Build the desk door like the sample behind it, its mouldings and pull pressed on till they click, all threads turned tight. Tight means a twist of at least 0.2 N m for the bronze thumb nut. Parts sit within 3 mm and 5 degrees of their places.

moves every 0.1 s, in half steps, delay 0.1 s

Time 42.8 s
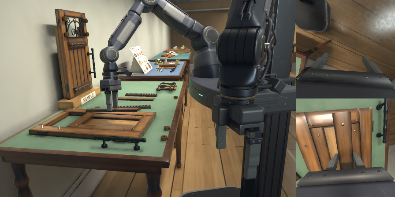C517 R459583487501598481472482406046e500469533 L542572358500600500515500401110e568449395

hold
R501498502
hold
hold
R501498504
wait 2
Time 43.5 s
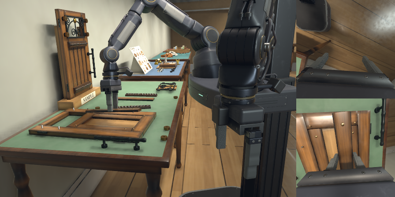C517 R459583486501598481473482405046e500469532 L542572358500600500515500401110e568449395

hold
R492522506500498500500
R483546507500496500500
R481554509
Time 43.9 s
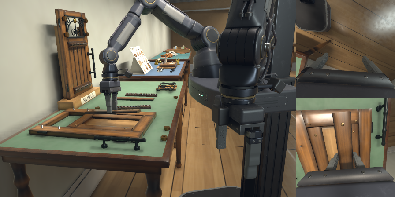C517 R458586487502598481474482405046e499470532 L542572358500600500515500401110e568449395

R483546507499498502500
R490532505
R497520503
R497508503
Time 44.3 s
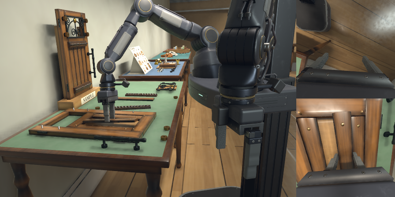C517 R455595487502598481476482405046e495479531 L542572359500600500515500401110e568449395

R494502505
R497502503501500504500
R499506502502500509500
R499506502502500509500
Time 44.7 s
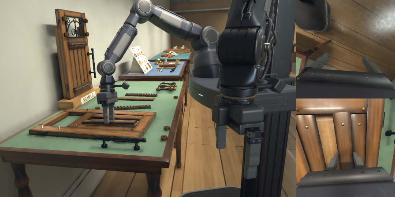C517 R454597488500598481476482405046e494480531 L542572359500600500515500401110e568449395

R501504502502500507500
hold
hold
hold
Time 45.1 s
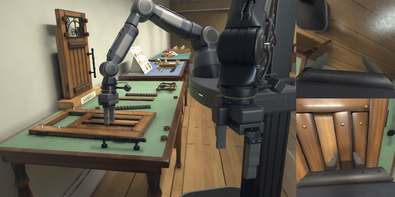C517 R454598488496598482477482405046e495479529 L542572358500600500515500401110e568449395

R501498502500500500510
hold
hold
hold
hold
